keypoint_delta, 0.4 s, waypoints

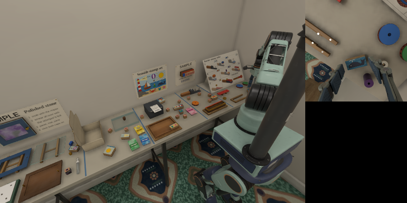R 757 664 1016, 0 100 0, 22 0 98, 66. Base. Camera 1519, -6 58 81, 99 11 0

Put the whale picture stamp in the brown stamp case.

R499514500502500501502499501 B500500500
